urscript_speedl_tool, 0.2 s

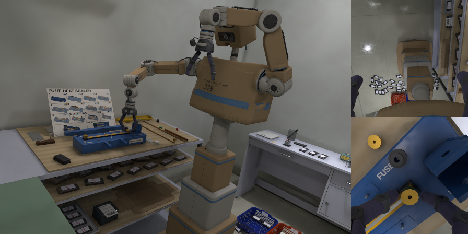R -226 503 1449, 0 100 0, 100 0 -3, 30, tips 0 -23 146, 0 24 146. L 120 76 1079, 0 100 0, -69 0 73, 126, tips 0 75 146, 0 -74 147. Base. Camera 600, 4 25 97, 99 -15 0

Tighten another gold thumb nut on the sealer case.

speedl(in_tool([-0.002, 0.001, 0.003, -0.01, 0.00, 0.05]), a=5) # right
rq_move(212) # right
set_thumb([0.000, 0.012, 0.000]) # right
set_index([0.000, -0.010, 0.000]) # right
speedl(in_tool([0.000, 0.000, 0.000, 0.00, 0.00, 0.00]), a=5) # left
rq_move(0) # left
set_thumb([0.000, 0.000, 0.000]) # left
set_index([0.000, 0.000, 0.000]) # left
set_base([0.000, 0.000, 0.00])
